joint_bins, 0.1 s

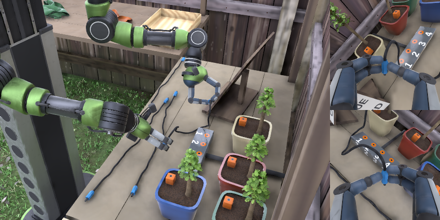R joints -22 -8 90 45 -69 23, 465 42 108, 63 45 -63, 75 -57 33, 7, tips 0 -13 127, 12 11 130, -12 11 131. L joints 27 -5 94 42 -97 -7, 514 261 147, 75 -31 -59, -62 -64 -45, 7, tips 0 12 127, 12 -12 130, -12 -12 130. Torso joints 790. Base. Camera 857 -637 831, -41 69 -60, 86 51 0

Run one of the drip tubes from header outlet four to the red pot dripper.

128 129 122 142 141 119 0 128 128 128 128 128 128 128 128 128 118 129 124 143 143 132 0 128 128 128 128 128 128 128 128 128 128 128 128 128
